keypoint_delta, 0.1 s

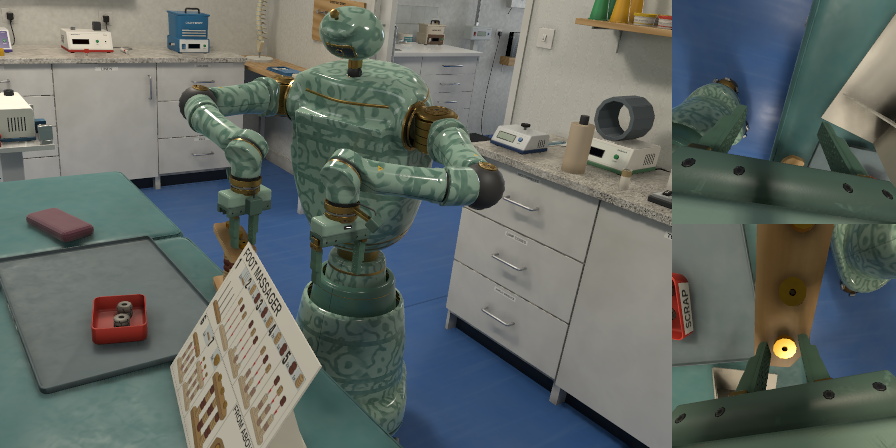R -160 584 1319, -1 100 1, 75 0 66, 35. L 48 568 1157, 1 100 -1, -82 0 -57, 88. Base. Camera 1463, 3 37 93, 100 -8 0

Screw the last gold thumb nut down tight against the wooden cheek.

R499500501521501484480501513 L500500500 B500500500
